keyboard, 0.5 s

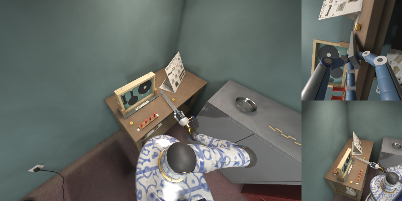R 243 804 506, -42 2 91, -28 95 -15, 6, tips 0 -8 145, 16 10 146, -6 1 145. Base. Camera 834, 0 78 63, 100 0 0

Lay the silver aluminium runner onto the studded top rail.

> d3 f5 w2 k11 e2 j25 x6 index 0 -1 -1 middle 0 1 1
